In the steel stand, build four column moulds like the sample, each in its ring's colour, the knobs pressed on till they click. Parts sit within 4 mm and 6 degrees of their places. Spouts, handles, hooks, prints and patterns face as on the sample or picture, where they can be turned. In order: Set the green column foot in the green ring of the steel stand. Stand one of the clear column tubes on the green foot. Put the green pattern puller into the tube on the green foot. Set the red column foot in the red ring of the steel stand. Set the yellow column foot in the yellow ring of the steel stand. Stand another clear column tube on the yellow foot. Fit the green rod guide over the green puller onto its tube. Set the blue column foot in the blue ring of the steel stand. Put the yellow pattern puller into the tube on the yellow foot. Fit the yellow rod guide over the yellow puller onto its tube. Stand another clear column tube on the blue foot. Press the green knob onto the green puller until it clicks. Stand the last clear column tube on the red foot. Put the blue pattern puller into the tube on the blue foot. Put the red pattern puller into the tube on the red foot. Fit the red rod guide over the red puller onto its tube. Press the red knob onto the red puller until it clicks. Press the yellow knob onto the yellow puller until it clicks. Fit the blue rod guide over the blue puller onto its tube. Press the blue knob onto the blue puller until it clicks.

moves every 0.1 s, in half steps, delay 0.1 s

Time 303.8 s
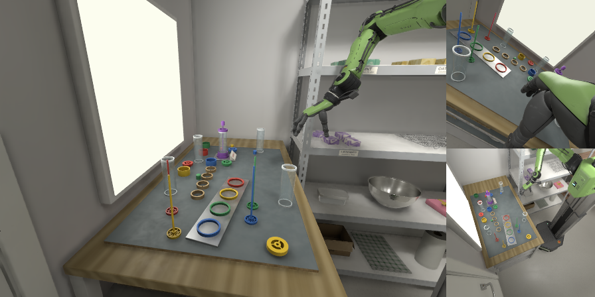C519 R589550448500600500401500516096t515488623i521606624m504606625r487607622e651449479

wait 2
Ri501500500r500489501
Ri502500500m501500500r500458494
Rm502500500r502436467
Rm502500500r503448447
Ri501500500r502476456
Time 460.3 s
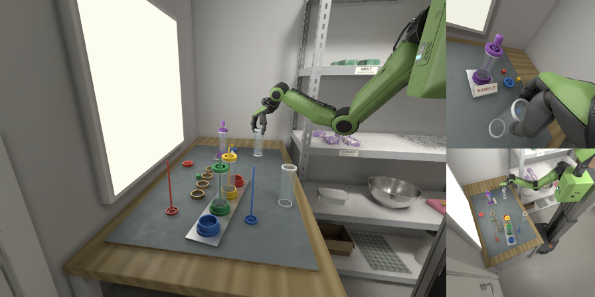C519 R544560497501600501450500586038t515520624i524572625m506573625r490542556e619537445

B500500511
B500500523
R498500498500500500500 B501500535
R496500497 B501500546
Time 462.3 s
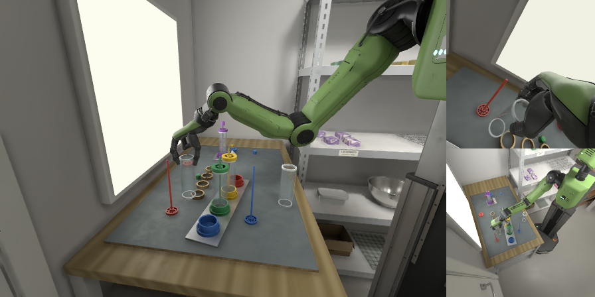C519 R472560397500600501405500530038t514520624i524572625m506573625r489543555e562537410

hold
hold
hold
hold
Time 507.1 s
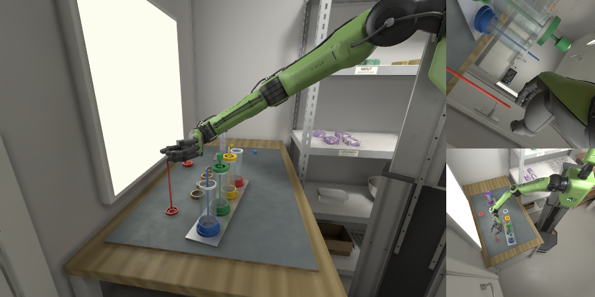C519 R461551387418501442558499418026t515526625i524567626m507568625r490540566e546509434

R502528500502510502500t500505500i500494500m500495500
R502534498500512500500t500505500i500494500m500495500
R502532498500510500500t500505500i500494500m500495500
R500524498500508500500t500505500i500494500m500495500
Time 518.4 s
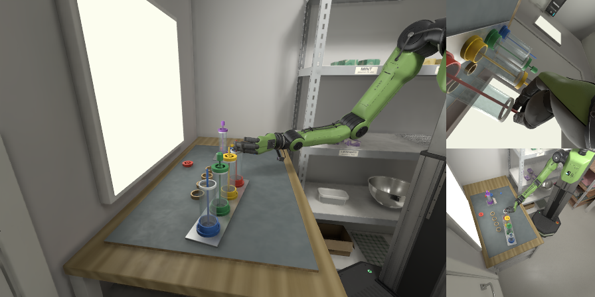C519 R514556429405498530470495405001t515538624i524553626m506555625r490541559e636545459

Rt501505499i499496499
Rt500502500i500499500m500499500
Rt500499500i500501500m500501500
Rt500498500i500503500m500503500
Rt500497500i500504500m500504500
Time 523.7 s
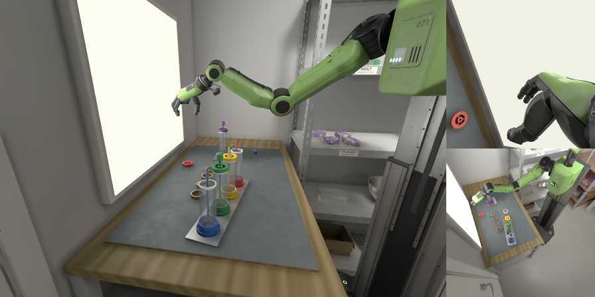C519 R459533471486584553402496480060t515509624i524585625m506585625r490540566e557520456

hold
hold
hold
hold
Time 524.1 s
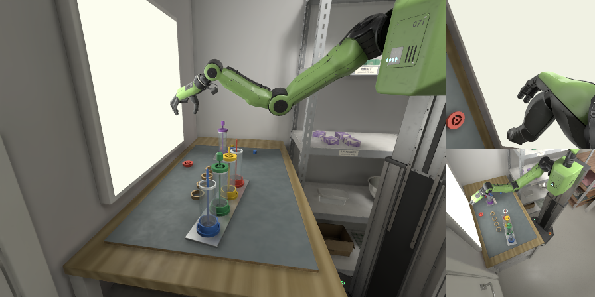C519 R459532471485584552402496480060t515509624i524585625m506585625r490540566e556520456

hold
R498502500
hold
hold
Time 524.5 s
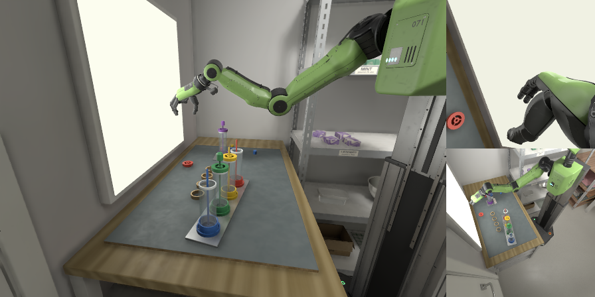C519 R459532471485584552402496479060t515509624i524585625m506585625r490540566e556520456

hold
hold
R500504500
R500510500e500510500
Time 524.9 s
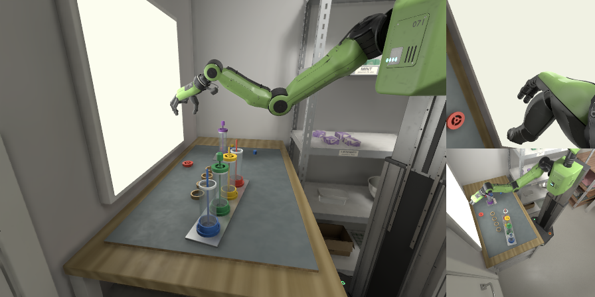C519 R459532471485584552402496479060t515509624i524585625m506585625r490540566e556520456

R500520500e500522500
R500530500e498532500
R500538500e500540500
R500546500e502544500
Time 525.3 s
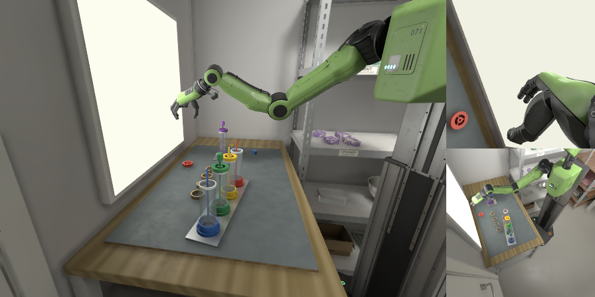C519 R459539471485584552402496480060t515509624i524585625m506585625r490540566e556526456

R500554500e504546499
R500548498e502544498
R500542498e500542500
R500538500e500540500
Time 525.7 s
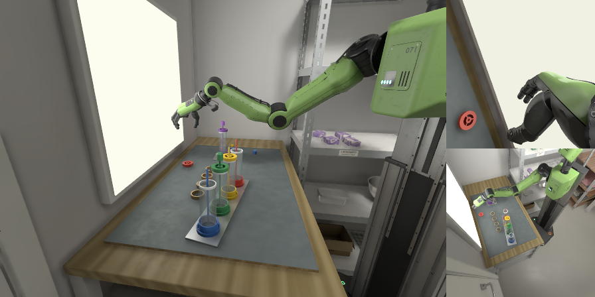C519 R459550471485584552402496479060t515509624i524585625m506585625r490540566e556536456

R500540500e500540500
R500542500e500542500
R500544498e500542500
R500540498e500540500
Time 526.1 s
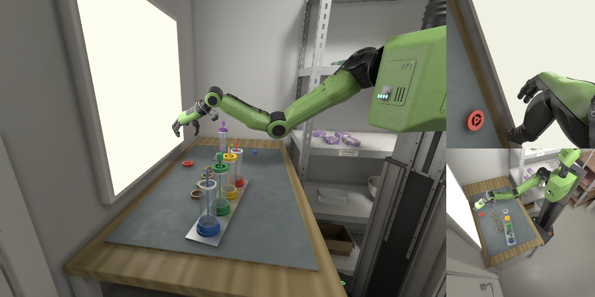C519 R459559471485584552402496479060t515509624i524585625m506585625r490540566e556546456

R500538500e500540500
R500540500e500542500
R500542500e500542500
R500540500e500540500
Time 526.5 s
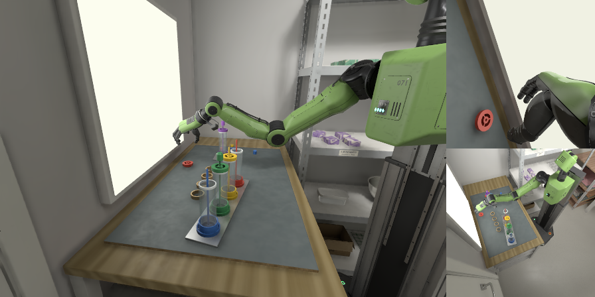C519 R459568471485584552402496479060t515509624i524585625m506585625r490540566e556555456

R500538500e500540500
R500540498e500542500
R500542498e500542500
R500542500e500542500
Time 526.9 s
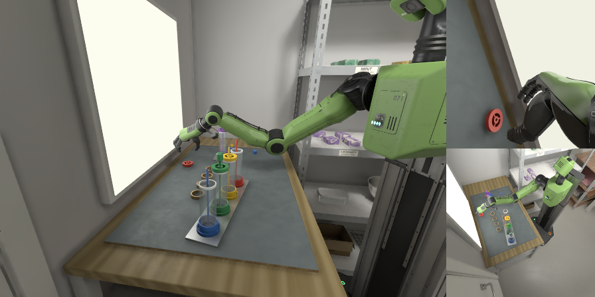C519 R459577471485584552402496479060t515509624i524585625m506585625r490540566e556564456

R500542500e500542500
R500538500e498540500
R500530500e496538499
R500520500e496528499
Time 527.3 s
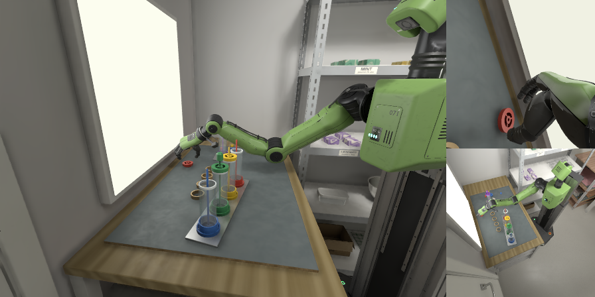C519 R459586471485584552402496480060t515509624i524585625m506585625r490540566e556573456

R500510498
hold
hold
R500502500
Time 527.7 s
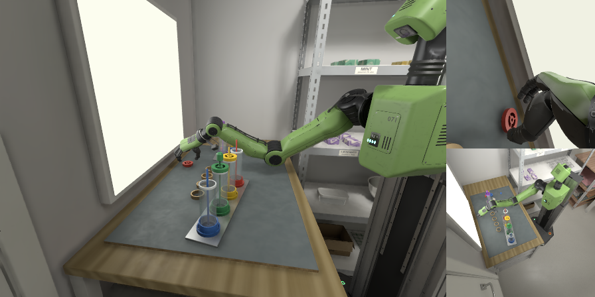C519 R459587471485584552402496479060t515509624i524585625m506585625r490540566e556574456

hold
hold
R496500507494508499500
R491500516487518495500
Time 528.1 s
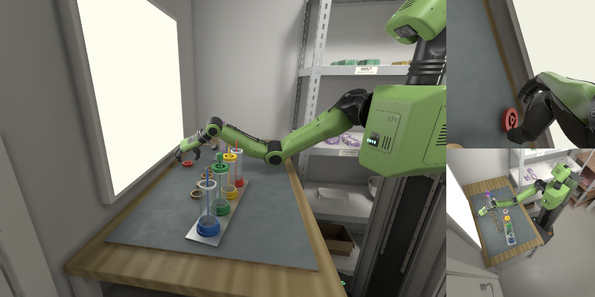C519 R458587472487585551402496482060t515509624i524585625m506585625r490540566e555574456

R487500522481522494500
R490500520480524496500
R492500519480524496500
R492502517480524496500
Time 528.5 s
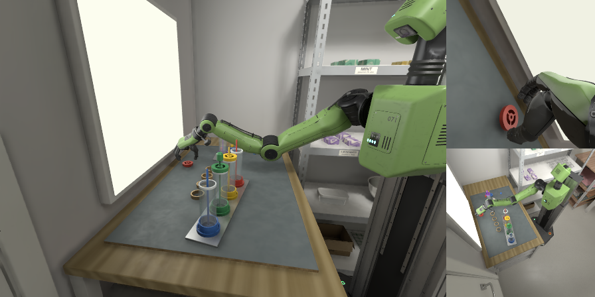C519 R456587476499592540400498500060t515509624i524585625m506585625r490540566e550567456

R493510515482524498500
R493518513484522499500
R496516509490514500500
hold
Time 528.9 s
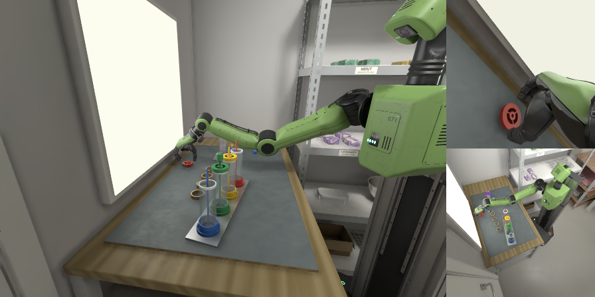C519 R455590478505596528401501516060t515509624i524585625m506585625r490540566e547562456

hold
hold
R502510500t500503500i500498500m500498500
R502522500502498500500t500507500i500494500m500495500
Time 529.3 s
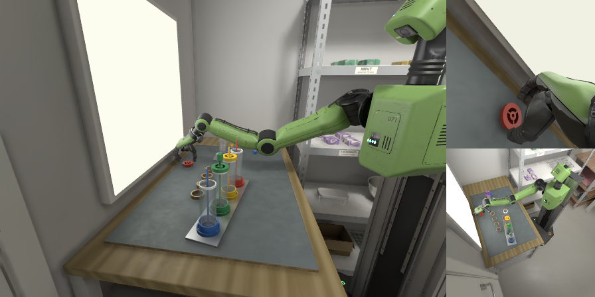C519 R455591478505596529401500516060t515510624i524585625m506585625r490540566e548563456

R502526500
R500522500i500495500m500495500
R500512498t500504500i500495500m500495500
Ri500495500m500495500
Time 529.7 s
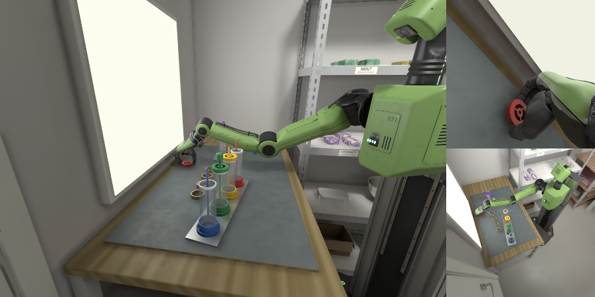C519 R456596479504596529401500515048t515516624i524578625m506579625r490540566e549565456

Rt500499500i500495500m501500500
R500502500t500504500i500499500m500499499
Rt501510499i500498500m500497499r500500498
Rt501515498i499497499m500494498r500500497
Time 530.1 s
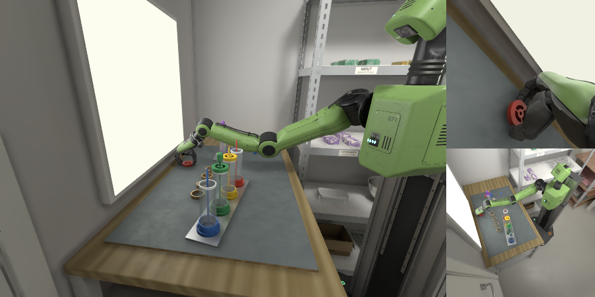C519 R456596479504596529401500515046t515516624i524577625m506578625r490540565e549565456

Rt501513498i499495499m500494499
R500500500t501513498i499493499m500492499r500500497
R500494498r500500497
R506468493
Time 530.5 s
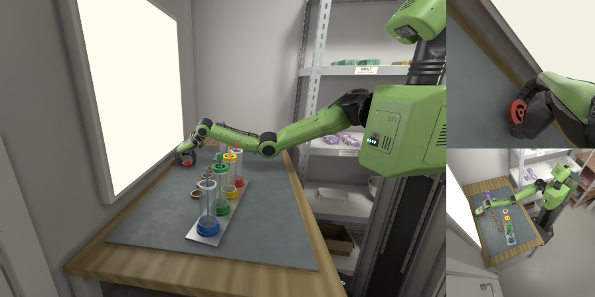C519 R456595478504596529401500515044t515517624i523576625m506577625r490540561e549565456

R512438482r500500497
R526426461500496500500
R541428439500492498500
R550438427501490496500r500501498
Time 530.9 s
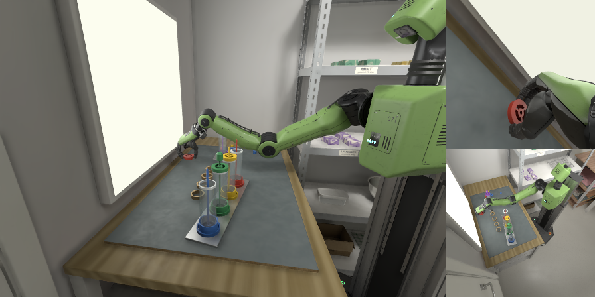C519 R461581470504595530401500512044t515517624i523576625m506577625r490540559e549566455

R553446421499486496500
R556452418498484498500
R553458423498484498500r500501499
R534474452498488498500
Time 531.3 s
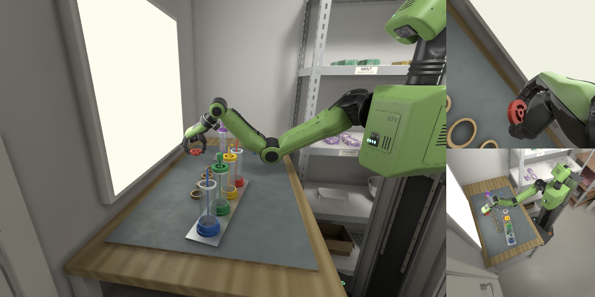C519 R473570453501596530400501501044t515517624i524576625m506577625r490542557e550570449

hold
Rr500501499
hold
B499500499
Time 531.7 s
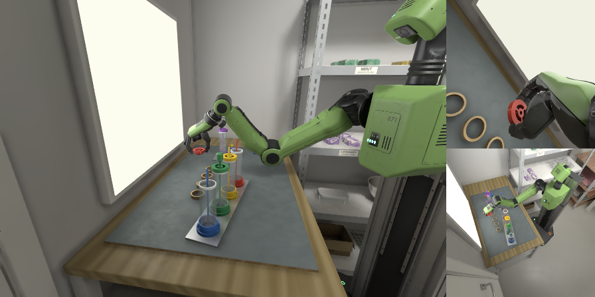C519 R474569451502596530400502499044t515517624i524576625m506577625r490543556e550571448

R500498498500500500500 B492500494
B479500483
B465501470
R509494504 B454502461
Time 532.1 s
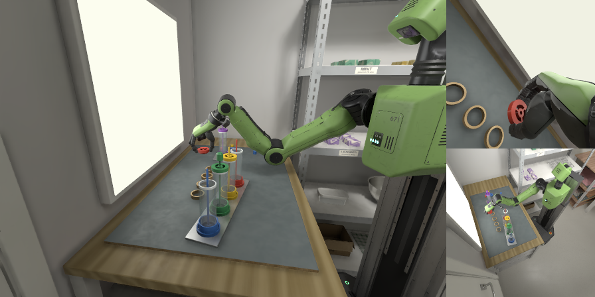C519 R485570461504595529400503504044t515517624i524576625m506577625r490543556e561570454

B445502455
B441502453
B442502452
B447502454
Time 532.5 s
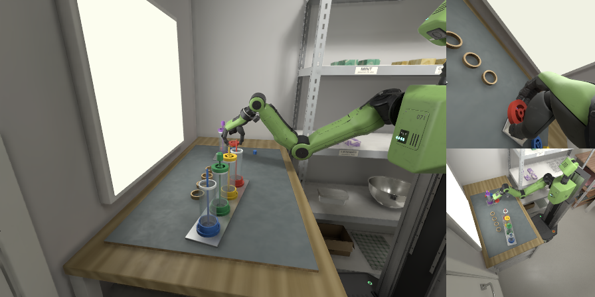C519 R522569485507596529402502519044t515517624i524576625m506577625r490543556e596571468

B455502461
B467501472
B481501485
R492504498
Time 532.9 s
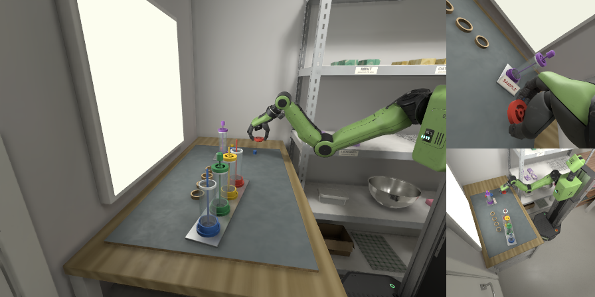C519 R547569498509596528404501527044t515517624i524576625m506577625r490543556e618571473

hold
hold
R504498501
hold
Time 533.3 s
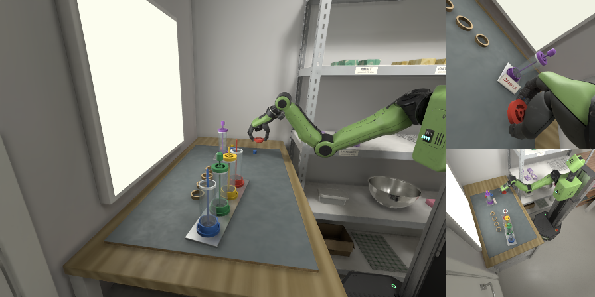C519 R546569498510596528404502527044t515517624i524576625m506577625r490543556e618570473

hold
hold
hold
hold
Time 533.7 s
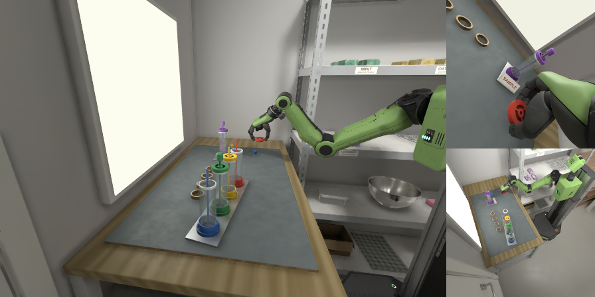C519 R546569498510596528404502527044t515517624i524576625m506577625r490543556e618571473

R484480466500486500500 B500500500
R465462432498474500500
R458456416498470502500
R460456416500470502500
